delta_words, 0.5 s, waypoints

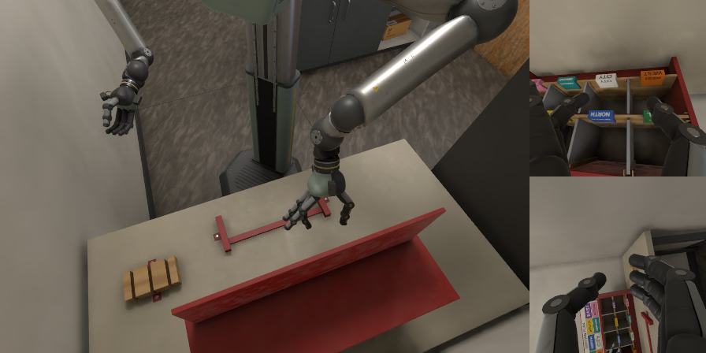R -522 682 631, -20 18 -96, 3 98 17, 30, tips 0 -24 144, 23 23 146, 0 23 147, -23 23 147. L 143 682 289, 5 82 -57, 99 1 10, 74, tips 0 47 145, 23 -100 131, 0 -45 147, -23 -103 129. Base. Camera 858, -2 85 53, 100 2 0

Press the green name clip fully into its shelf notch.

R left 2 down 1 near 1 tipaway 0 open 1t500500500i500500500m500501500r500500500 L left 84 up 35 away 16 tipaway 3 ccw 2 open 1t500501500i500497497m500500500r500500500 B500500500
